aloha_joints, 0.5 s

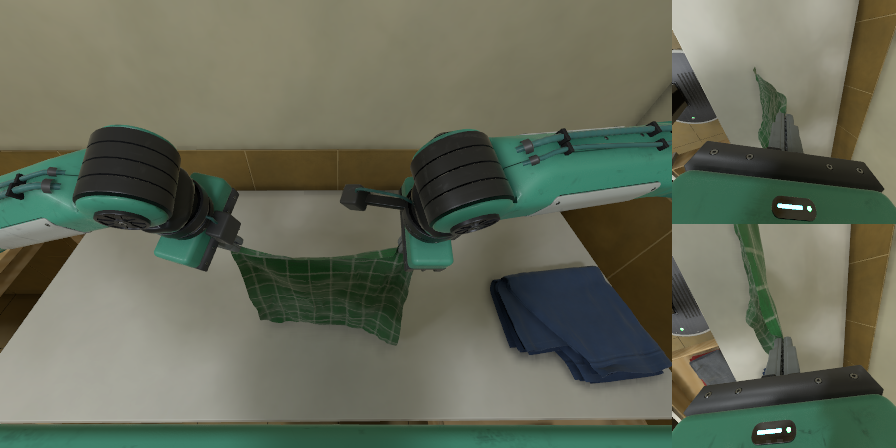R joints 93 36 -81 140 78 -100 12, 412 -109 1177, 37 0 -93, 93 0 37, 2. L joints 74 47 -60 144 76 -104 162, 413 162 1179, 36 -11 -93, 88 -27 38, 1. Torso joints 756. Base. Head 0 49. Camera 133 1 1544, 66 0 -75, 0 -100 0
[1.290, 0.822, -1.042, 2.514, 1.321, -1.817, 2.823, 0.01, 1.625, 0.632, -1.417, 2.450, 1.362, -1.745, 0.206, 0.02, 0.756, 0.000, 0.000, 0.000, 0.001, 0.849]

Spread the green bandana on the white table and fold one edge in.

[1.288, 0.820, -1.044, 2.516, 1.318, -1.818, 2.827, 0.03, 1.625, 0.632, -1.417, 2.450, 1.362, -1.745, 0.205, 0.02, 0.756, 0.000, 0.000, 0.000, 0.000, 0.849]
